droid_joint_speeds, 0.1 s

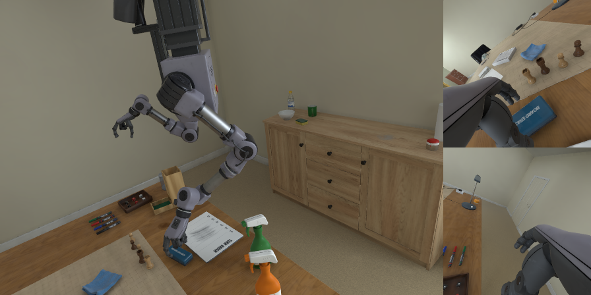R joints 7 11 131 13 -89 11, 489 -280 1263, 20 11 -97, 98 0 20, 69, tips 15 5 124, 24 89 125, 5 89 125, -11 40 67, -27 38 60. L joints -45 -8 99 -55 -38 84, 159 293 926, 0 1 -100, -64 -77 -1, 74, tips 15 -2 125, 25 -91 125, 5 -91 126, -11 -40 66, -27 -37 60. Torso joints 729. Base. Camera -177 1212 1737, 8 -92 -39, -99 -2 -16

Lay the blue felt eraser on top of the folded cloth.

[0.01, 0.01, -0.01, 0.00, 0.00, 0.00, 0.28, 0.000, 0.000, 0.000, 0.000, 0.000, 0.000, 0.000, 0.000, 0.000, 0.000, 0.000, 0.000, 0.000, 0.000, 0.000, 0.17, 0.03, -0.28, 0.02, -0.05, 0.12, 0.23, 0.000, 0.000, 0.000, 0.000, 0.000, 0.000, 0.000, 0.000, 0.000, 0.000, 0.000, 0.000, 0.000, 0.000, 0.000, 0.000, 0.000, 0.000, 0.00]
